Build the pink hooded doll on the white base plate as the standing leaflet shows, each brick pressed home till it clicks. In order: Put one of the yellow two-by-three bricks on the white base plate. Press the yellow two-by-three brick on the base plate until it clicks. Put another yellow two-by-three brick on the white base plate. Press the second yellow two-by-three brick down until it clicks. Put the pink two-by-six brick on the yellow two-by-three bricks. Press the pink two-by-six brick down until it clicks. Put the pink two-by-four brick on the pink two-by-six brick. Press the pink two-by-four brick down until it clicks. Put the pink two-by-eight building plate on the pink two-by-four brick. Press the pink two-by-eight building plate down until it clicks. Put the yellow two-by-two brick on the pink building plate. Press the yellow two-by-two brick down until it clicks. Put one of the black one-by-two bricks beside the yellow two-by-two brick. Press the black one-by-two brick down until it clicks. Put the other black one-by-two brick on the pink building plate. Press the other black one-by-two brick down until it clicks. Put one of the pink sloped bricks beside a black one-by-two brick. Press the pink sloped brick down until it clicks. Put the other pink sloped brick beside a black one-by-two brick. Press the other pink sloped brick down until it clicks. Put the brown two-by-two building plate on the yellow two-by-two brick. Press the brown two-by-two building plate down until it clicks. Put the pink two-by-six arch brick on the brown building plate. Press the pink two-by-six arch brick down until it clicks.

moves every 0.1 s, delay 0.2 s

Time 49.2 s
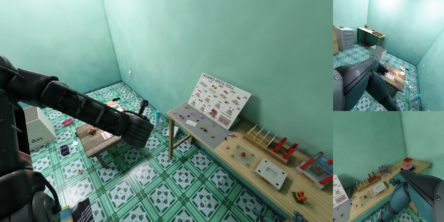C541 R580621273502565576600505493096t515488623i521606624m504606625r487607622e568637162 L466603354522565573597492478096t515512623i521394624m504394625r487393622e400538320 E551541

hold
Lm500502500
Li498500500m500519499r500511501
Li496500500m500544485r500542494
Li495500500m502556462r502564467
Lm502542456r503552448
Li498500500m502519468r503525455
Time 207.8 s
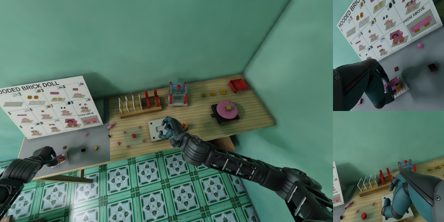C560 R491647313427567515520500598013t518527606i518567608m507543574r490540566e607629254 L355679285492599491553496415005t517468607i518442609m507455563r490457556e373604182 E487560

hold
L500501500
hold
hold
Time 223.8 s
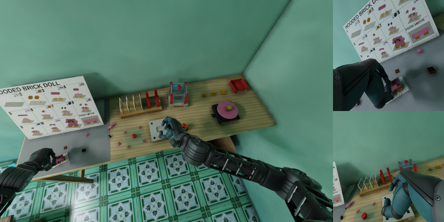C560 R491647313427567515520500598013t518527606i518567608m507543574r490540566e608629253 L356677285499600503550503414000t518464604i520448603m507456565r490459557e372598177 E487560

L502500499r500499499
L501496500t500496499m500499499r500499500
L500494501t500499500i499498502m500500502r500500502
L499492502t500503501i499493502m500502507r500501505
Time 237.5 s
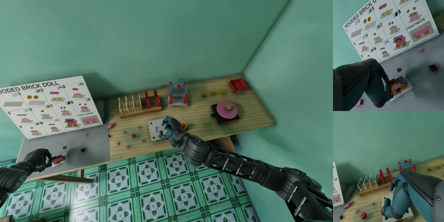C560 R491647313427567515520500598013t518527606i518567608m507543574r490540566e607629254 L353675284500600501548501413000t518463606i519446607m507457567r490459560e370594177 E487560

L517490509500497500500m500500502r500500503
L527494515500495500500t500505500i499494500m500500502
L538496520500494500500t499507500i499493500
L544496523499494500500m499500502
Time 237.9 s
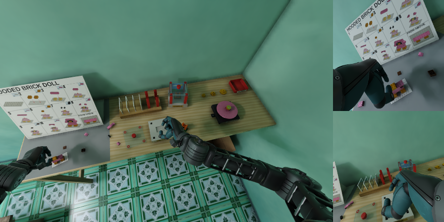C560 R491647313427567515520500598013t518527606i518567608m507543574r490540566e607629254 L358671286500600501552501414004t518467606i518439608m507457571r490460566e371598178 E487560

L546497524499494500500t500504500m499500502
L546499524500493500500
L546501524500493500500m500500501
L547503524500493500500e523529532
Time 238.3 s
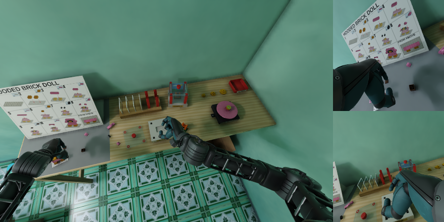C560 R491647313427567515520500598013t518527606i518567608m507543574r490540566e607629254 L377669296500600500559500420014t517474606i517432608m506457574r490460566e379614187 E487560

L546504524500493500500
L545505523500493500500
L545507523500493499500
L544509522500494500500
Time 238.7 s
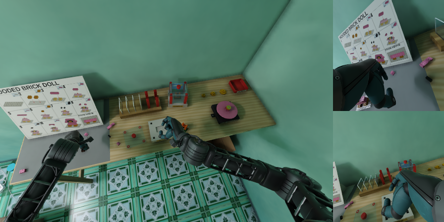C560 R491647313427567515520500598013t518527606i518567608m507543574r490540566e607629254 L397671306500600500568500427015t517474606i517432608m506457574r490460566e390626201 E487560

L537514519500495500500
L527517514500496500500
L514518507
L505516502500499500500
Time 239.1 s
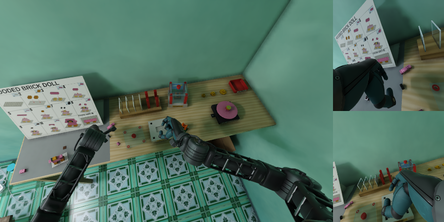C560 R491647313427567515520500598013t518527606i518567608m507543574r490540566e607629254 L414676315501600500574499433015t517474606i517432608m506457574r490460566e403633213 E487560

L501510500
hold
hold
L499500500
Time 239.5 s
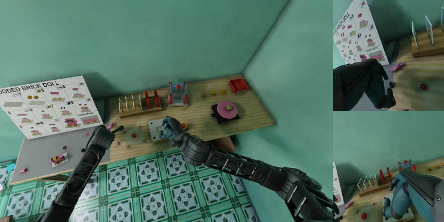C560 R491647313427567515520500598013t518527606i518567608m507543574r490540566e607629254 L417681317501600500575499434015t517474606i517432608m506457574r490460566e405635214 E487560

L499501500
L498503501
L497506502500499500500
L497508503
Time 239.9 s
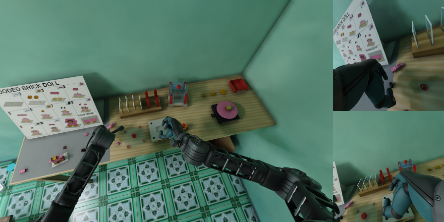C560 R491647313427567515520500598013t518527606i518567608m507543574r490540566e607629254 L416682317501600500575499434015t517474606i517432608m506457574r490460566e405635213 E487560

L497510503500499501500
L498511501500499501500e500499503
L500510500500499500500
L500508500
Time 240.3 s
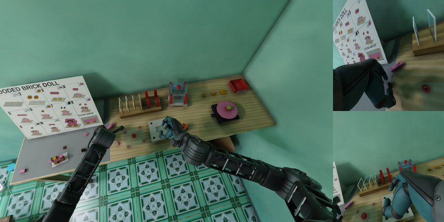C560 R491647313427567515520500598013t518527606i518567608m507543574r490540566e607629254 L415686318500600500576500435015t517474606i517432608m506457574r490460566e406635214 E487560

L500506500
hold
hold
L501502499t500495500i500504501
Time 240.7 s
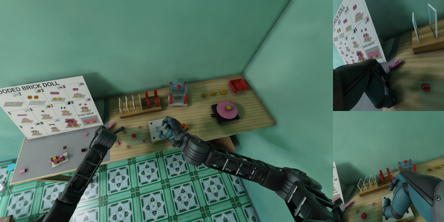C560 R491647313427567515520500598013t518527606i518567608m507543574r490540566e608629254 L415688318500600500577500436015t517474606i517433607m506457574r490460566e406635215 E487560

hold
Li500504500
Lt500498500i501505500
Lt500498500i501505500
hold
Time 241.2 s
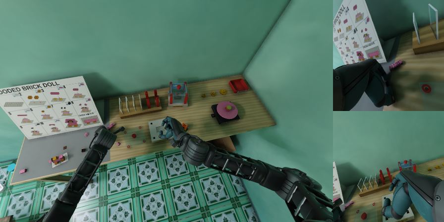C560 R491647313427567515520500598013t518527606i518567608m507543574r490540566e608629253 L415688318500600500577500436009t517470606i518436608m506457574r490460566e406635214 E487560

Lt500498500i500505500
Lt500497500i500505500
Lt500501500i500501500
Lt501499498i501502498m500500498r500500498
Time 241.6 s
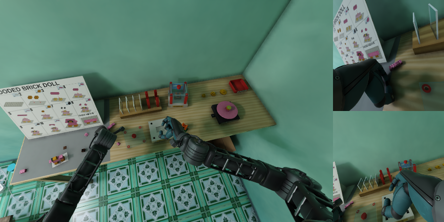C560 R491647313427567515520500598013t518527606i518567608m507543574r490540566e608629253 L415688318500600500577500436005t517468607i518439608m506457574r490460566e406635214 E487560

Lt501496497i501504497m500500497r500500497
Lm500500497
Li500505499m500500497r500500497
Lt500496499m500500497r500500497
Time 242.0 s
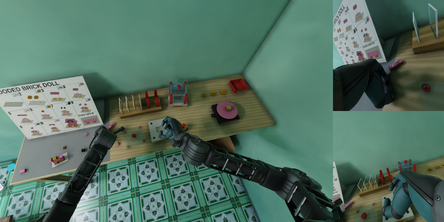C560 R491647313427567515520500598013t518527606i518567608m507543574r490540566e608629254 L415688318500600500577500436004t518467605i519440607m506457572r490460564e406635214 E487560

Lm500500497
Lm500500497r500500497
hold
L501501499i501505498m500500497r500499497
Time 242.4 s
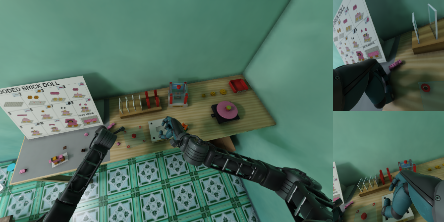C560 R491647313427567515520500598013t518527606i518567608m507543574r490540566e608629253 L415688318500600500577500436004t518467606i518440607m506457568r490460561e406635214 E487560

L501495499
L499488498m500500497r500499498
L491482495500502500500
L481479490500504500500t500496498m500499498r500499499
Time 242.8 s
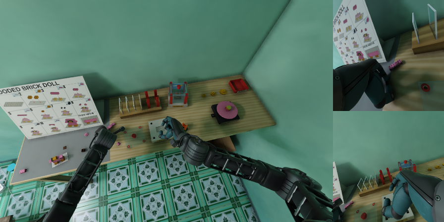C560 R491647313427567515520500598013t518527606i518567608m507543574r490540566e608629254 L415687318500600500577500436004t518467606i518440608m506457565r490459558e405635214 E487560

L470479484500505500500
L463482479500507500500
L459485477500508500500m500499499r499499499
L458486476501508500500e466474467
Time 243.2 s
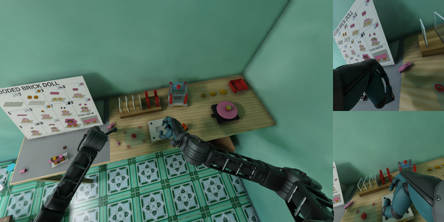C560 R491647313427567515520500598013t518527606i518567608m507543574r490540566e608629254 L406678312500600500573500431004t518467606i518440608m506456563r490458557e395630206 E487560

L457487476501508500500e466469467
L456489476500509500500
L456491476500509500500
L457492476500508500500
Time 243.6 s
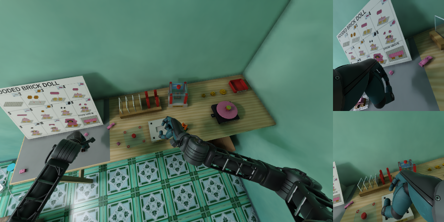C560 R491647313427567515520500598013t518527606i518567608m507543574r490540566e608629254 L387672302499600501563501423005t518467606i518440608m506455562r489457556e381617191 E487560

L457494475500508500500
L457496476501508500500
L463502480501506500500
L473509485500505500500
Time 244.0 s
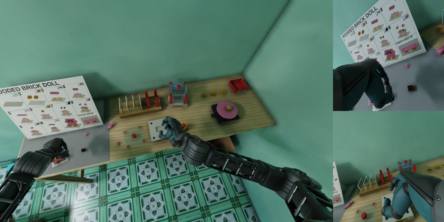C560 R491647313427567515520500598013t518527606i518567608m507543574r490540566e608629254 L369669291499600501552501415005t518467606i518440608m506455562r489457556e371599180 E487560

L485514491
L495514497500501501500
L500510499
L500504500500500500500
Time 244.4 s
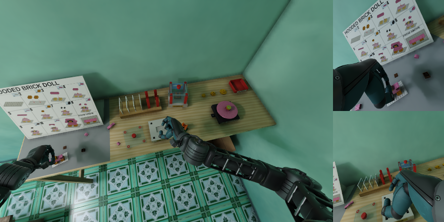C560 R491647313427567515520500598013t518527606i518567608m507543574r490540566e608629254 L359673286499600501547502412005t518467606i518440608m506455562r489457556e370595178 E487560

hold
hold
L501502500
L502504500501500501500
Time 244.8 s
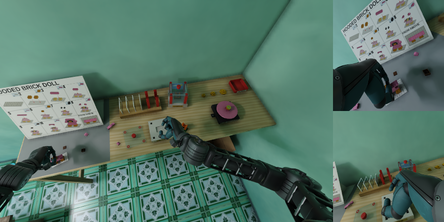C560 R491647313427567515520500598013t518527606i518567608m507543574r490540566e607629254 L358674286499600502547502412005t518467606i518440608m506455562r489457556e370596178 E487560

L502506501502500501500
L503506501
L501505501
L500504502
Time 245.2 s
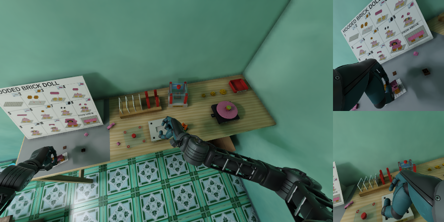C560 R491647313427567515520500598013t518527606i518567608m507543574r490540566e607629254 L359676286498600503547504412005t518467606i518440608m506455562r489457556e371598177 E487560

L499503502
L498503501
hold
L499501500
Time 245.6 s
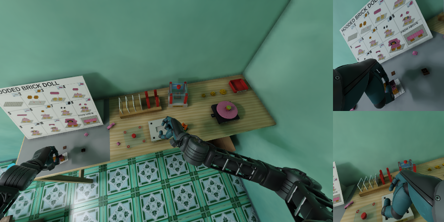C560 R491647313427567515520500598013t518527606i518567608m507543574r490540566e607629254 L359678287498600503547504412005t518467606i518440608m506455562r489457556e372600178 E487560

L499501501
L500502500
hold
hold
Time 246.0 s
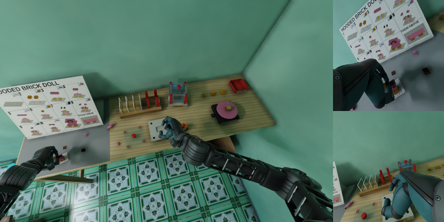C560 R491647313427567515520500598013t518527606i518567608m507543574r490540566e607629254 L359679287498600503547504412005t518467606i518440608m506455562r489457556e372600178 E487560

hold
L500501500
hold
L500502499
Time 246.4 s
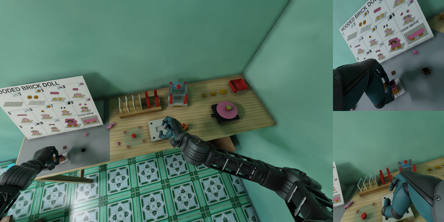C560 R491647313427567515520500598013t518527606i518567608m507543574r490540566e608629254 L359679287498600503547504412005t518467606i518440608m506455562r489457556e372600178 E487560

L501503499
L500502499
L500500500t500497499i501504498
Lt500499500i500502500
L500500500t500501500i500499500
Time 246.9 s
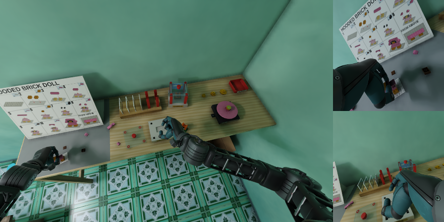C560 R491647313427567515520500598013t518527606i518567608m507543574r490540566e608629254 L359679287498600503547504412005t518467606i518440608m506455562r489457556e372600178 E487560

Lt500504501i499497500
L500500500t500504500i500496500
hold
Li500498500m500501503r500501503
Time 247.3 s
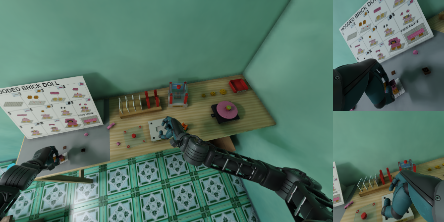C560 R491647313427567515520500598013t518527606i518567608m507543574r490540566e607629254 L359679287498600503547504412009t518470607i518437608m506455562r489457556e372600178 E487560

Lm500502507r500501505
Lm500501508r500501505
Lm500501507r501501505
L500499500m500500505r501501505
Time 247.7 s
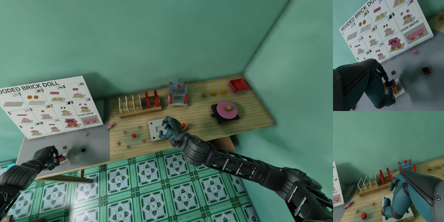C560 R491647313427567515520500598013t518527606i518567608m507543574r490540566e607629254 L359679287498600503547504412010t518471606i518436608m506457568r489458560e372600178 E487560

L500496500m500500504
L501493499t500495500i500505500r500501503
L501492499
L501493500499500499500
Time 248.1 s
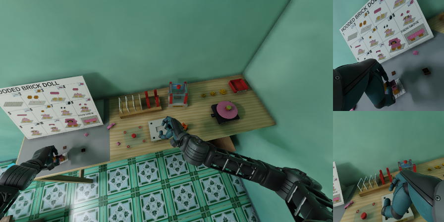C560 R491647313427567515520500598013t518527606i518567608m507543574r490540566e607629254 L359677287498600503547504412009t518471606i518436608m506457574r490459565e372599178 E487560

L500496500498499499500t500498500i501504500
L500498500499499499500
L500501500t500498500
L500503500t500497500i500501500
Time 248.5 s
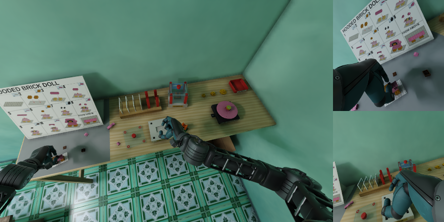C560 R491647313427567515520500598013t518527606i518567608m507543574r490540566e607629254 L359675287499600502548502412002t518466606i519442608m506457574r490460566e371598178 E487560

L501505499t500500499i500502499
L501506499t500498498i500504498m500500497r500500498
L501507498499500500500t500501500i500501500m500499500r500500501
L501508497t500498500i500502500m500500499r500500499
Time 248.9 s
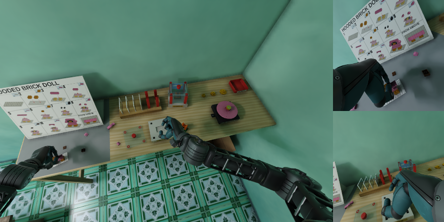C560 R491647313427567515520500598013t518527606i518567608m507543574r490540566e607629254 L359676287499600502548502412000t518464605i519444607m506457574r490460566e372599178 E487560

Lt500496499i500503500m500500497r500500497
Lr500500497
Lm500500497r500500497
L501506497t501496499m500500497r500500497
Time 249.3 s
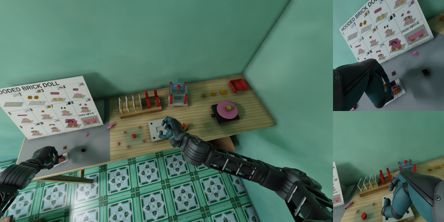C560 R491647313427567515520500598013t518527606i518567608m507543574r490540566e608629253 L359677287499600502548502412000t517464605i519447605m506457570r490460563e372599178 E487560

L501505497t501497499m500500497
L500501499t501498500i500500502m500500497r500500497e498496501
L499496500t500499500i499499502m500500498r500499498
L499494501t500501500i499497502m500500501r500500501
